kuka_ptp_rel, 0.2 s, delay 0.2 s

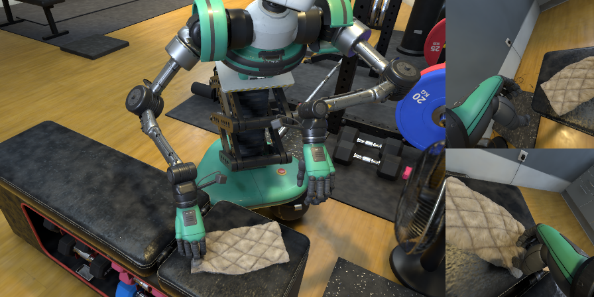R joints 29 46 -19 96 38 -56 23, 569 -324 482, -12 7 -99, 99 -3 -12, 25, tips 15 28 124, 21 67 125, 4 70 125, -12 66 122, -28 68 110. L joints 92 26 -86 105 36 -79 82, 570 -27 630, -4 -7 -100, -100 4 4, 52, tips 15 -13 124, 21 -80 125, 4 -80 125, -13 -81 121, -28 -83 109. Torso joints 57. Camera 1169 -402 1268, -78 19 -59, 23 97 1

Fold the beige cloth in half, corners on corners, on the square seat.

R: PTP_REL {A1 -0.11, A2 0.41, A3 0.31, A4 0.84, A5 0.23, A6 -0.60, A7 0.28}
R: GRIP(31.3)
R: SET_index({index_x 0.0, index_y 1.2, index_z -0.5})
R: SET_middle({middle_x -1.0, middle_y 0.5, middle_z -0.2})
L: PTP_REL {A1 0.00, A2 0.03, A3 0.01, A4 0.05, A5 -0.01, A6 -0.02, A7 0.01}
L: GRIP(51.6)
